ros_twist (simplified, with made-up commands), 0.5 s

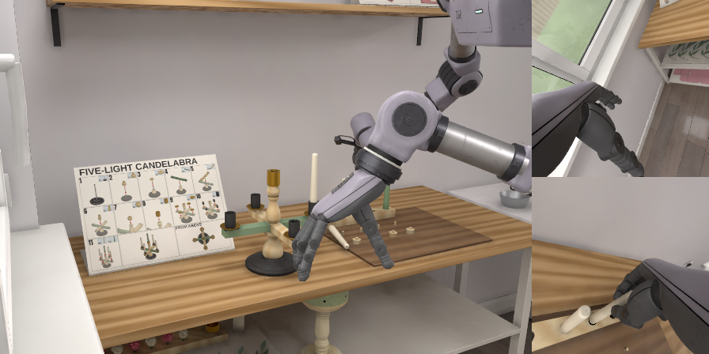R 187 -698 158, -1 -1 -100, -18 -98 1, 8, tips 15 37 123, 22 59 125, 5 60 125, -12 42 56, -28 40 51. L 317 326 303, -15 17 -98, -99 4 16, 96, tips 15 12 123, 26 -105 124, 5 -106 125, -16 -106 122, -40 -102 103. Base. Camera 384 1024 618, 7 -96 -26, -100 -7 0

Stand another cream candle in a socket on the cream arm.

right_twist: {linear: {x: 0.154, y: 0.011, z: 0.117}, angular: {x: -0.17, y: 0.16, z: 0.61}}
right_gripper: {position: 0.000}
right_thumb: {thumb_x: 0.000, thumb_y: 0.004, thumb_z: -0.001}
right_index: {index_x: 0.000, index_y: -0.002, index_z: 0.000}
right_middle: {middle_x: 0.000, middle_y: -0.004, middle_z: -0.001}
right_ring: {ring_x: 0.000, ring_y: 0.000, ring_z: 0.000}
right_little: {little_x: 0.000, little_y: 0.002, little_z: -0.002}
left_twist: {linear: {x: 0.000, y: 0.000, z: 0.000}, angular: {x: 0.00, y: 0.00, z: 0.00}}
left_gripper: {position: 0.096}
left_thumb: {thumb_x: 0.000, thumb_y: 0.000, thumb_z: 0.000}
left_index: {index_x: 0.000, index_y: 0.000, index_z: 0.000}
left_middle: {middle_x: 0.000, middle_y: 0.000, middle_z: 0.000}
left_ring: {ring_x: 0.000, ring_y: 0.000, ring_z: 0.000}
left_little: {little_x: 0.000, little_y: 0.000, little_z: 0.000}
cmd_vel: {linear: {x: 0.000, y: 0.000}, angular: {z: 0.000}}
